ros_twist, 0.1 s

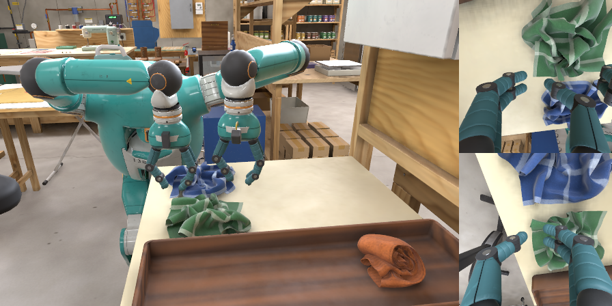R 541 72 867, 0 0 -100, 20 98 0, 25, tips 0 -22 145, 12 20 146, -12 20 146. L 574 218 886, 2 1 -100, -32 -95 -1, 27, tips 0 23 145, 12 -22 147, -12 -21 147. Base. Camera 1220 83 1219, -91 16 -39, 18 98 -1

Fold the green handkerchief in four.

right_twist: {linear: {x: 0.000, y: 0.000, z: 0.000}, angular: {x: 0.00, y: 0.00, z: 0.00}}
right_gripper: {position: 0.025}
right_thumb: {thumb_x: 0.000, thumb_y: 0.000, thumb_z: 0.000}
right_index: {index_x: 0.000, index_y: 0.000, index_z: 0.000}
right_middle: {middle_x: 0.000, middle_y: 0.000, middle_z: 0.000}
left_twist: {linear: {x: -0.051, y: -0.005, z: -0.069}, angular: {x: 0.00, y: 0.00, z: 0.00}}
left_gripper: {position: 0.028}
left_thumb: {thumb_x: 0.000, thumb_y: 0.000, thumb_z: 0.000}
left_index: {index_x: 0.000, index_y: 0.000, index_z: 0.000}
left_middle: {middle_x: 0.000, middle_y: 0.000, middle_z: 0.000}
cmd_vel: {linear: {x: 0.000, y: 0.000}, angular: {z: 0.00}}
